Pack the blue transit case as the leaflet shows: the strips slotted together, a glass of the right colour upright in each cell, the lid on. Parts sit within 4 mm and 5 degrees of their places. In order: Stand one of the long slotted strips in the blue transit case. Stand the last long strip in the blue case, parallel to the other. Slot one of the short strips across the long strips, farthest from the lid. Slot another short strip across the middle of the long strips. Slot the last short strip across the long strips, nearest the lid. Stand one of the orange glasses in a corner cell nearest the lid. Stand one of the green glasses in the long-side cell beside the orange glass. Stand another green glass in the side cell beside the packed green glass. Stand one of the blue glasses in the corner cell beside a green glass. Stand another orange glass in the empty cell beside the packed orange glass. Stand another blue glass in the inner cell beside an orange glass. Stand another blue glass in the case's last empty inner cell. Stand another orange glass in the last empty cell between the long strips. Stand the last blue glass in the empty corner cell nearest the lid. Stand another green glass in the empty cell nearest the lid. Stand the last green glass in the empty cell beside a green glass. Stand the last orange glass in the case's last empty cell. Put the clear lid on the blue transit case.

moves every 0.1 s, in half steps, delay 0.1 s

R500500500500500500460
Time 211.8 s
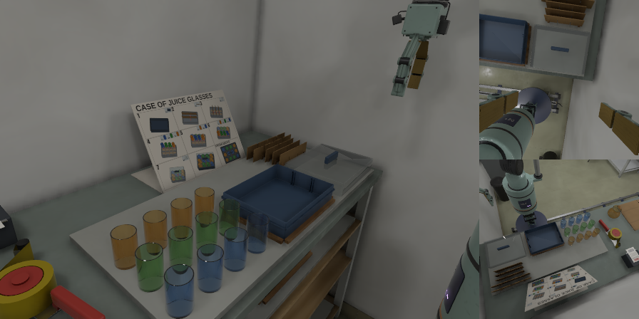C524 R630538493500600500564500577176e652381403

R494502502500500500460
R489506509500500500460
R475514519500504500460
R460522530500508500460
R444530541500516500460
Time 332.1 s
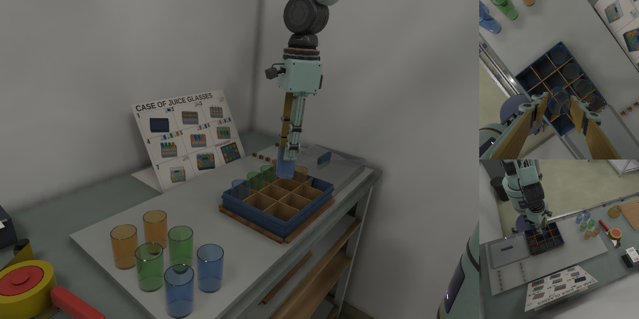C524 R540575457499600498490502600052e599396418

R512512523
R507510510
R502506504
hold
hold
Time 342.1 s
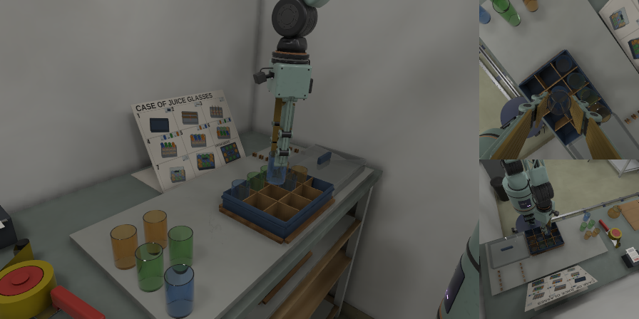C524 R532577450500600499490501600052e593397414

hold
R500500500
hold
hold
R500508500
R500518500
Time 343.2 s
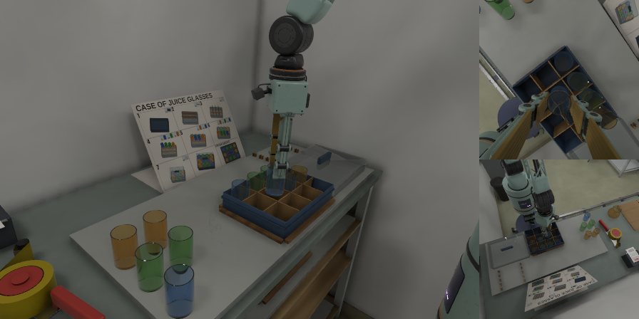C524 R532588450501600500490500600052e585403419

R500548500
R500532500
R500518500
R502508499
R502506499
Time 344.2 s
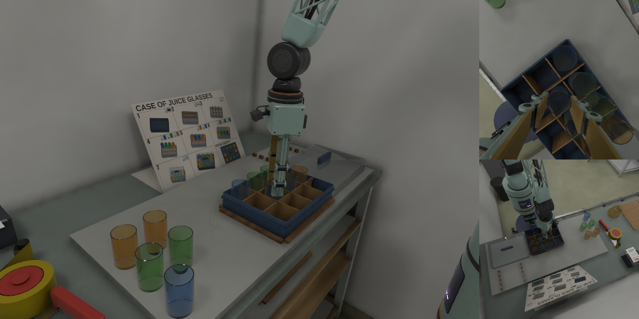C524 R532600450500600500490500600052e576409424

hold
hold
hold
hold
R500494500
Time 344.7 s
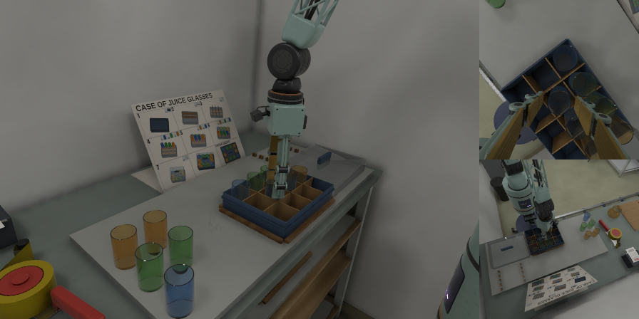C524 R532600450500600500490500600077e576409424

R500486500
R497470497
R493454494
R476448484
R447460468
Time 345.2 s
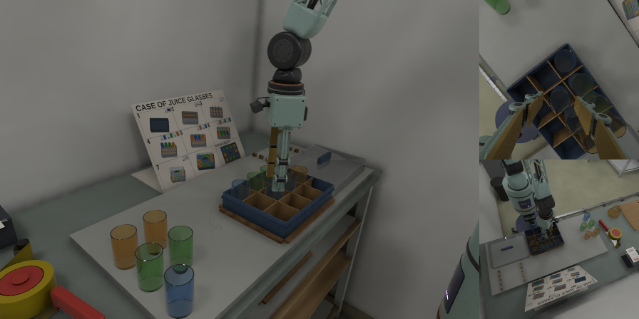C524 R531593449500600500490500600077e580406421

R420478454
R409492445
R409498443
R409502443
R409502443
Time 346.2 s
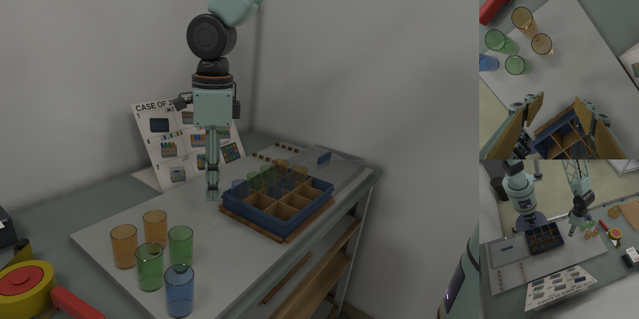C524 R486588422502600501491499600077e561414403

R409502443
R409502445
R418504450
R430506458
R448510470
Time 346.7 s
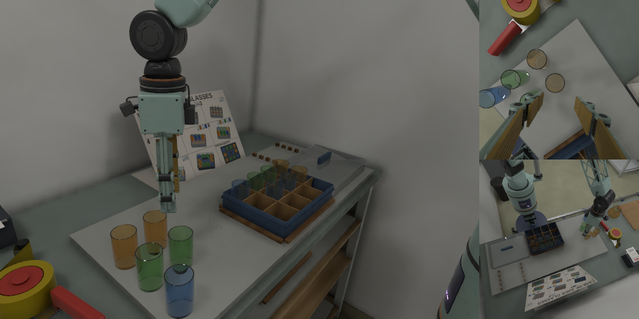C524 R464588408502600501491500600077e549423394

R465512480
R480512489
R490510496
R497506499
R503502501
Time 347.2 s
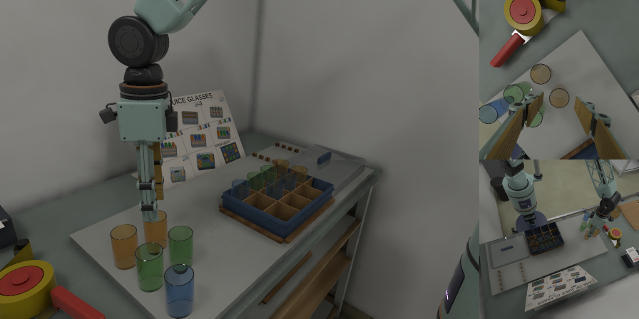C524 R457591404501600500490500600077e543428392

R503500501499500503500
R500500500
hold
R498504501
R500512500
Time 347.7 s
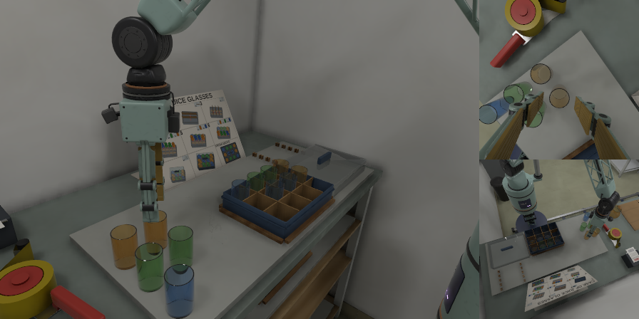C524 R457591404500600500490500600077e544427392

R500522500
R500534500
R500538500
R500532500
R500520500
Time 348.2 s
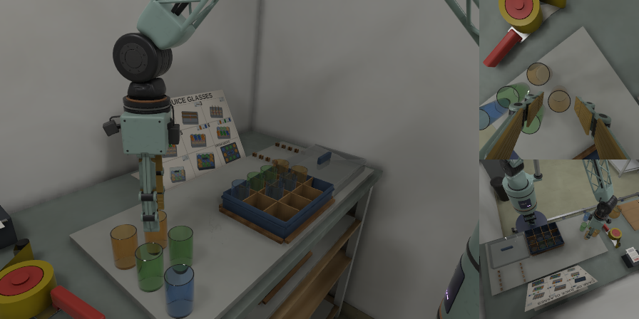C524 R457599404500600500490500600077e541430393

R500510500
R500506500
hold
hold
R500500500500500500466
hold
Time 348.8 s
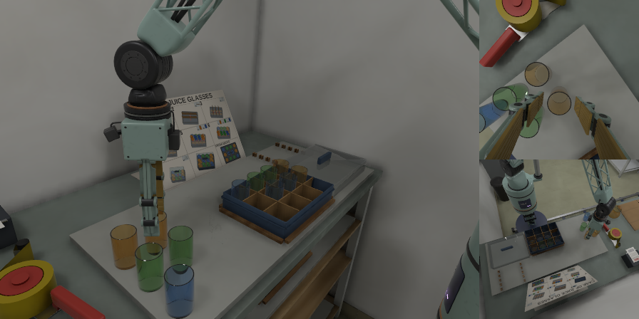C524 R457601404500600500490500600077e539432393

hold
hold
hold
hold
R500498500
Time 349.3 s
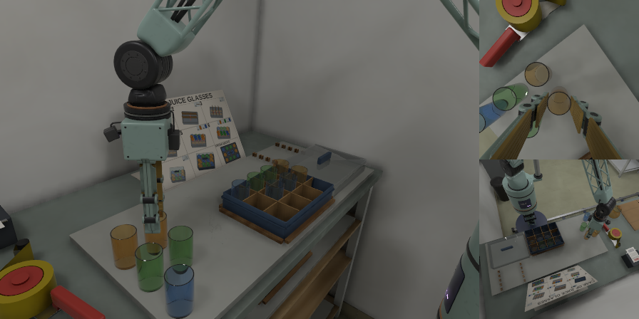C524 R457601404500600500490500600052e539432393

R500490500
R500478500
R503456501
R506438504
R519418509
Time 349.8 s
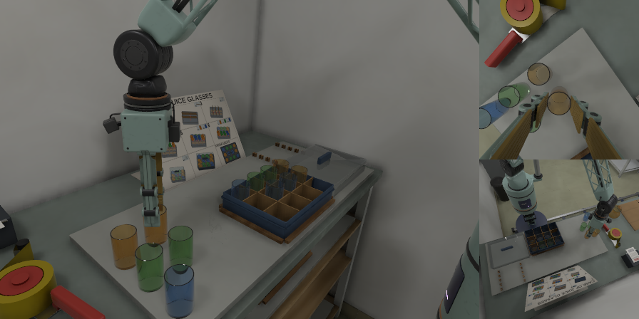C524 R457594404499600500490500600052e542429393

R533412516
R557422528
R575442540
R588466545
R595482549
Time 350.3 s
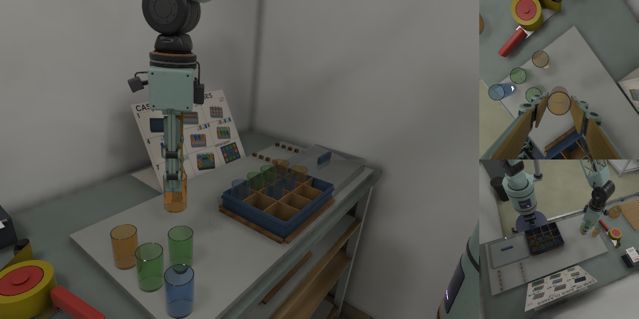C524 R471576411498600500490500600052e558415394

R597496550
R597500550
R596500548
R596500548
R597500550
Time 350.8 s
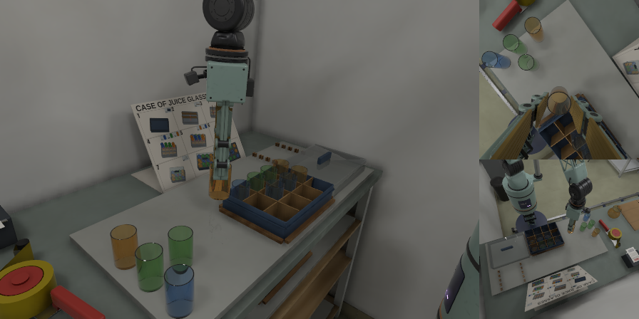C524 R496575424498600499490501600052e574405401

R595502549
R583502543
R569504534
R549508523
R530512515
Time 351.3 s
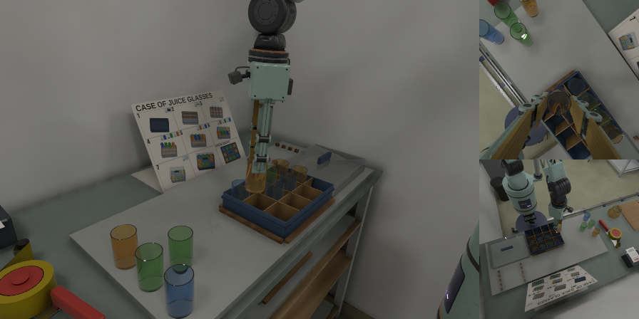C524 R518575435498600499490501600052e586399406

R514512507
R506508504
hold
R500500500
hold
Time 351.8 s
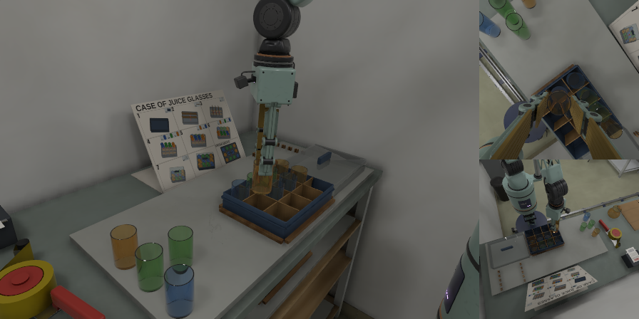C524 R521577436500600500490500600052e587399408

hold
R500508500
R500518500
R500536500
R500548500
R498560501
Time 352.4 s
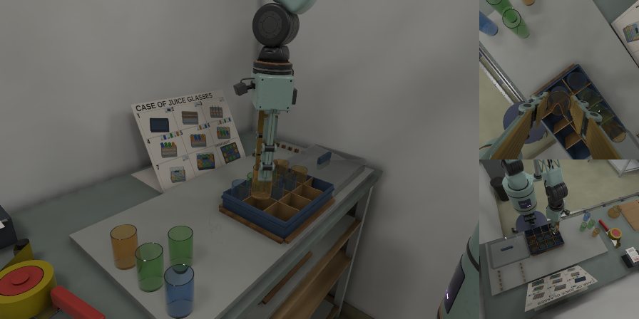C524 R521583436500600500490501600052e584401409

R498564501
R500560500
R502548499
R502532499
R500518500
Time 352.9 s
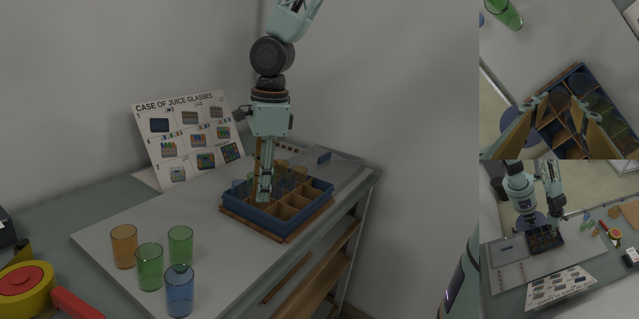C524 R520598436500600499490501600052e572409414

R500510500
R500506500
hold
hold
hold
R500502500502500499524
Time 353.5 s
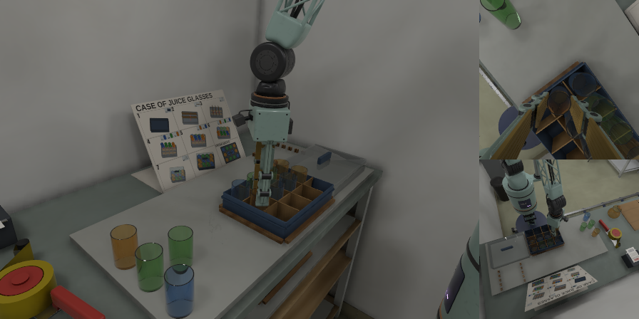C524 R520600436500600500490500600052e570410415

hold
hold
hold
hold
hold
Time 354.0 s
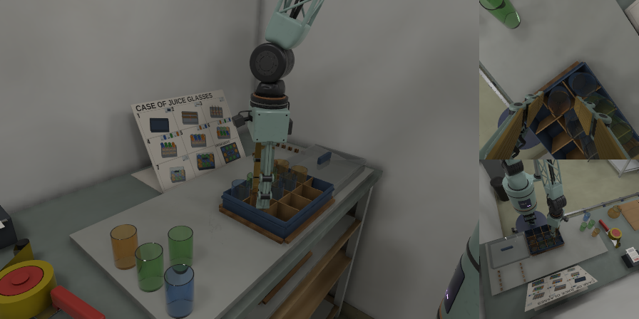C524 R520600436500600500490500600077e570411415

R500494500
R500484500
R498466496
R493448488
R480446463
R462462431
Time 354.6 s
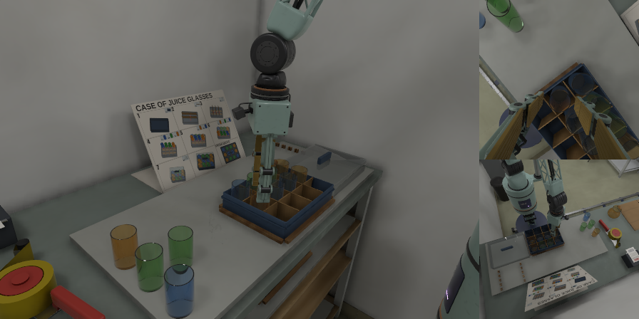C524 R520593435500600500490500600077e575407412

R450484408
R447496399
R444500398
R444502398496500502500
R445502395
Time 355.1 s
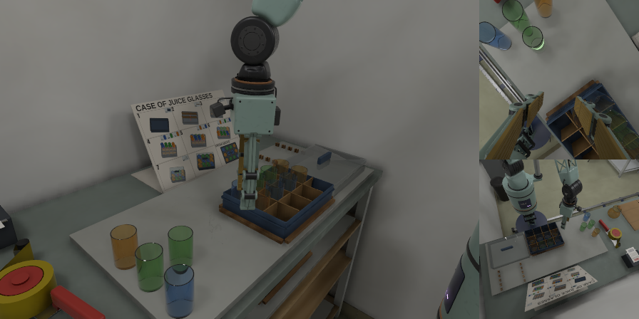C524 R508588413501600502490498600077e572405396

R445502395
R444502398
R444502398
R446502397
R446502397
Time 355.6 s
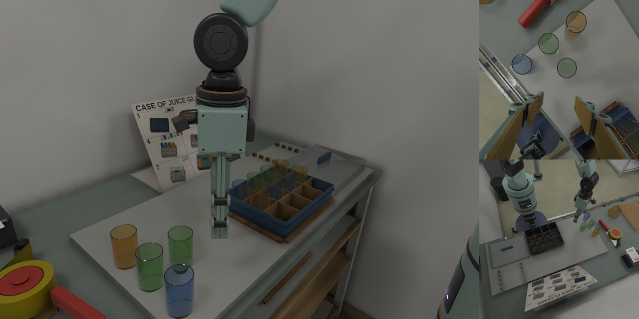C524 R493588386501600502491498600077e564409381

R448502403
R454504415
R463510433
R474514454
R487514473
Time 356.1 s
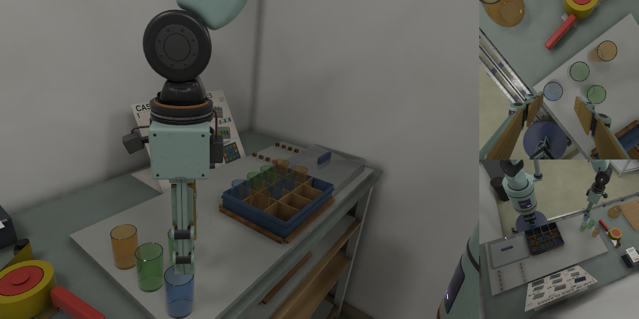C524 R481589363501600502490498600077e557415368

R495512489
R499508498
hold
hold
hold
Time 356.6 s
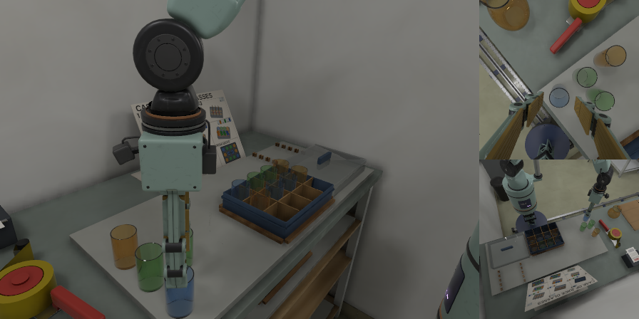C524 R479591360500600500491500600077e555416367

R500508500
R497518499
R497530499
R500538500
R500536500
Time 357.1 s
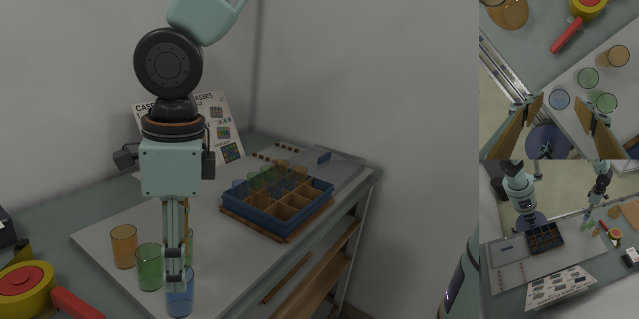C524 R479595360500600500490500600076e553418367

R500528500
R500514500
R500506500
R500502500
hold
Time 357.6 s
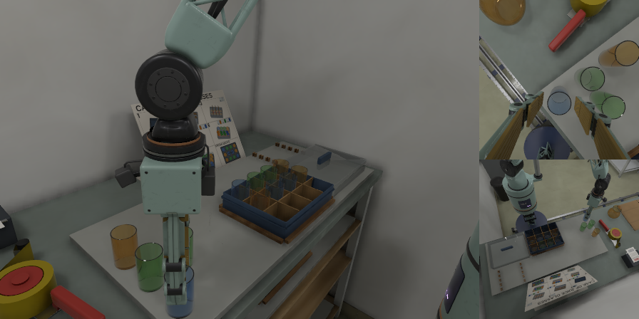C524 R479601360500600500490500600077e549421366

hold
hold
R500500500500500500466
hold
hold
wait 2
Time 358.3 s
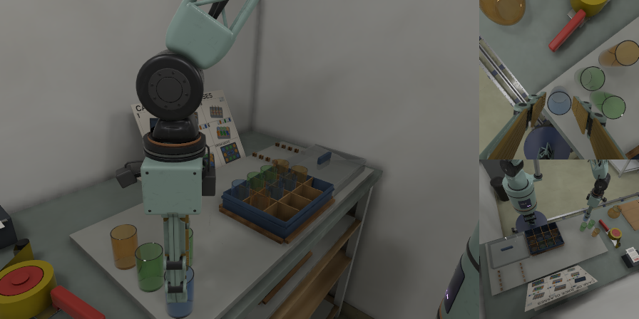C524 R479601360500600500490500600058e549421366

hold
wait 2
R500496500
R500486500
R501464502
R502440504
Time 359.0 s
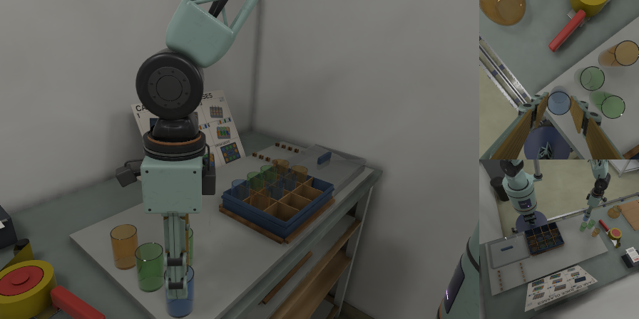C524 R479600360500600500490500600052e550421366

R512420512
R522410526
R539416546
R554436566
R566462579
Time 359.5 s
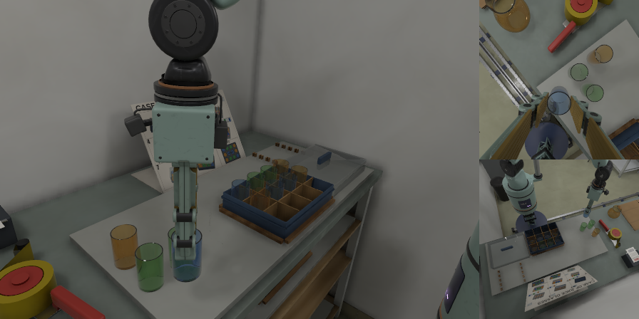C524 R484580365499600500490500600052e565409370

R571482585
R572494589
R575500590
R575500590
R574500588
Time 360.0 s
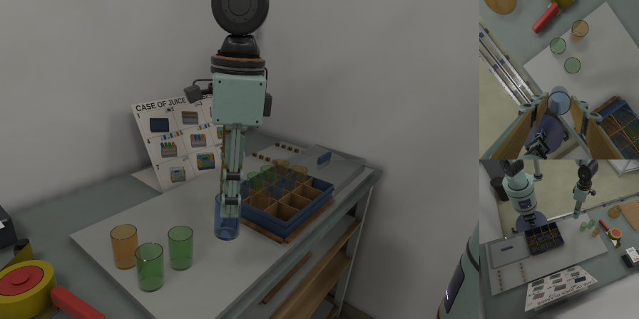C524 R502575387498600498490501600052e579400383

R574502588
R575502590
R575500590
R575500590
R574502588
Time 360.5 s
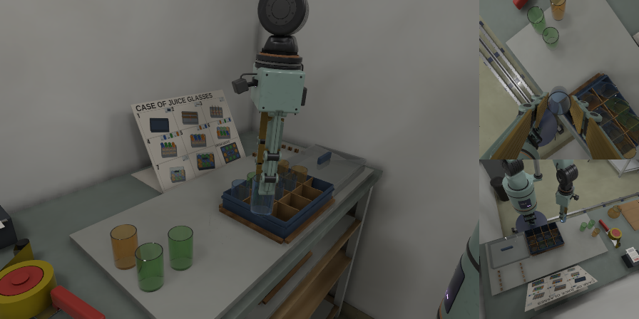C524 R521575410498600498490502600052e590395394

R574502588
R575502590
R575500590
R577500589
R577500589
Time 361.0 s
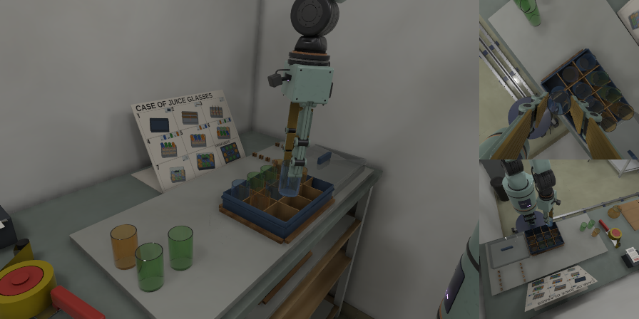C524 R540575433498600498490502600052e601392405

R575502590
R575502590
R570502583
R562504574
R548508558
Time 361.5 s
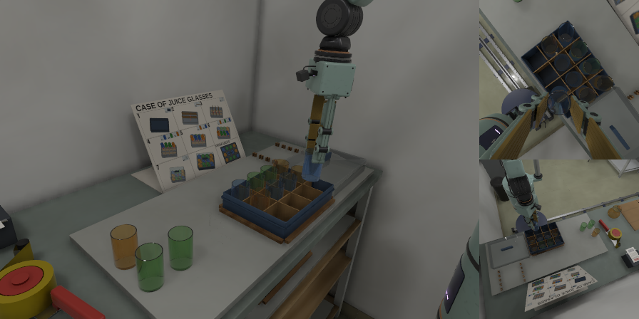C524 R559575456498600498490502600052e611391416

R533510542
R519510525
R509510511
R503508503
hold
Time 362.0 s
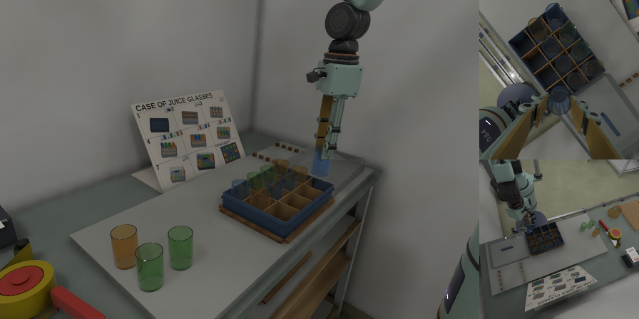C524 R567577465499600499491501600052e612392422

hold
hold
R500508500
R501518502
R501536502
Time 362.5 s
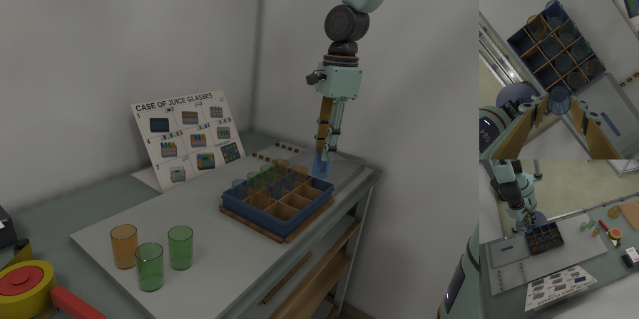C524 R568579465500600500490500600052e611393422

R500548500
R500562500
R500564500
R500558500
R500546500
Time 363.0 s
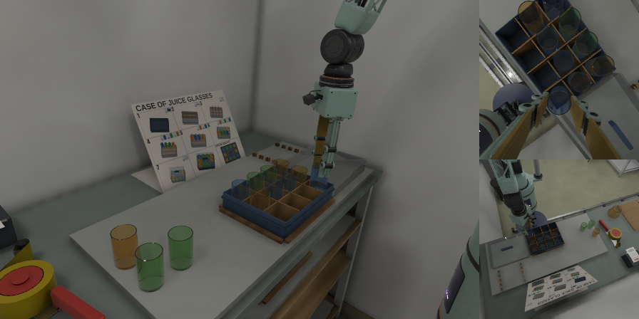C524 R568593466500600499490501600052e602399432

R502530499
R500520500
R501510497
R500506500
R500502500
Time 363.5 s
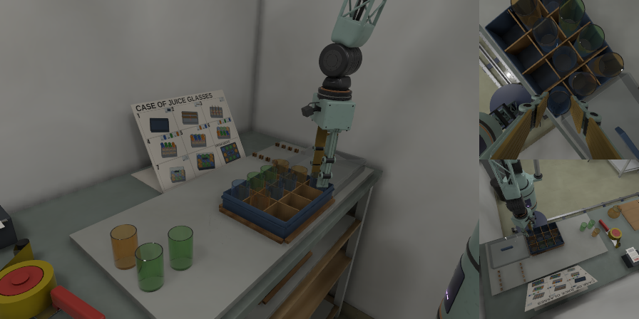C524 R567600466500600500490500600052e596404437

hold
hold
R500502500500500500524
hold
hold
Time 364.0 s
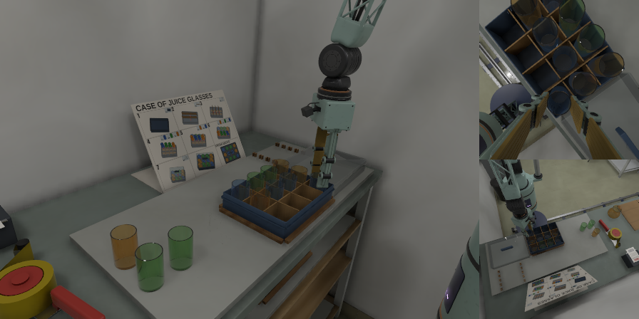C524 R567600466500600500490500600057e596404438

hold
hold
hold
R500494500
R500484500
R497468497
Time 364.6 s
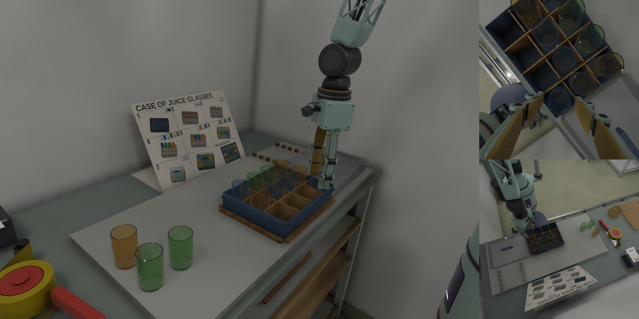C524 R567599466500600500490500600077e596404438

R490450491
R469448474
R443464452500500500500
R419484436
R413496428
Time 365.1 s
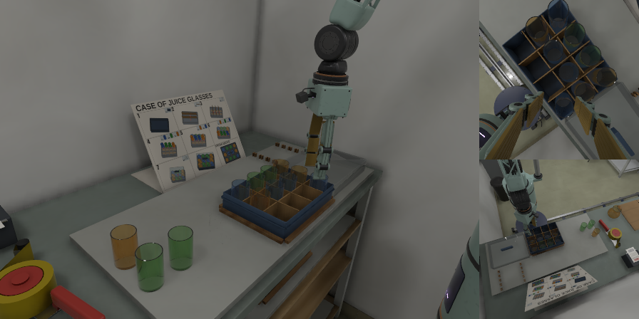C524 R559589459500600501491499600077e600398427

R412500426
R411502427
R411502427
R411500427
R411502427
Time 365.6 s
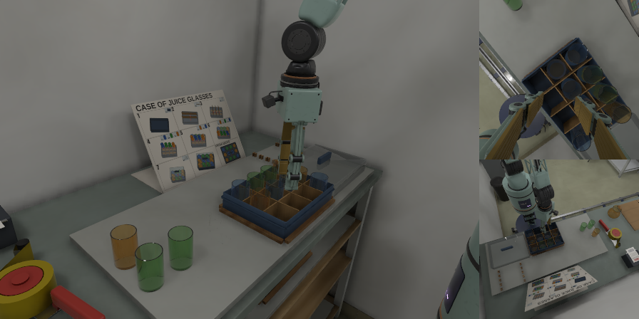C524 R536588440501600502491499600077e587400414

R410502425
R411502427
R411500427
R410500425
R410502425
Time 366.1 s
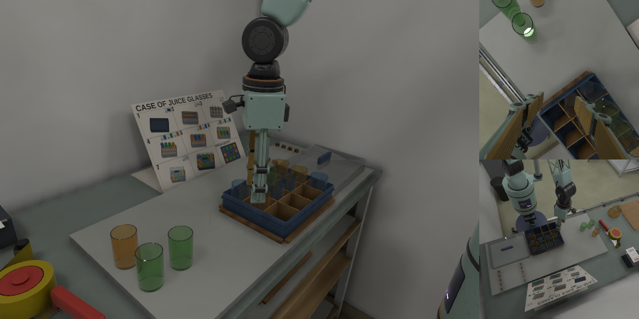C524 R513588421501600501491499600077e575404403

R412502426
R411502427
R408502426
R410502425
R417504431
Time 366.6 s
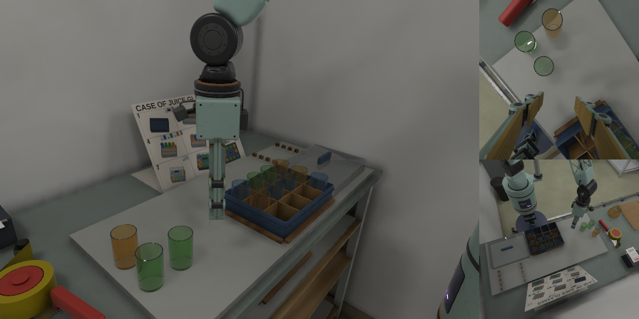C524 R490588402501600501491499600077e563410392

R429506441
R444510454
R461514469
R477516481
R490512491
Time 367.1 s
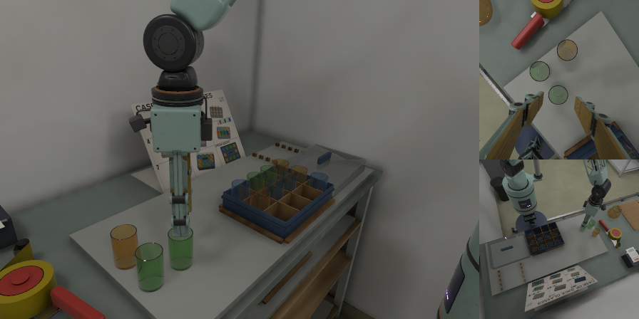C524 R475590390501600501491499600077e554417384

hold
R500504500
hold
hold
hold
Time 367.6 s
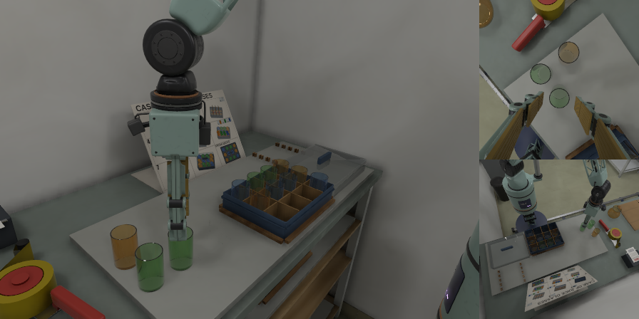C524 R475591390500600500490500600077e553418384

R500506500
R501516502
R501530502
R500538500
R500536500
R500526500
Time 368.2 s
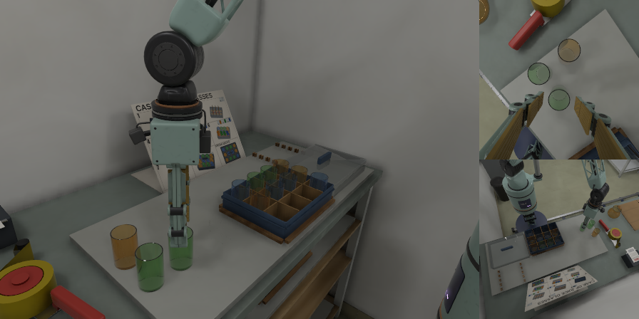C524 R475597390500600500491500600077e549421384

R500514500
R500508500
R500504500
hold
hold
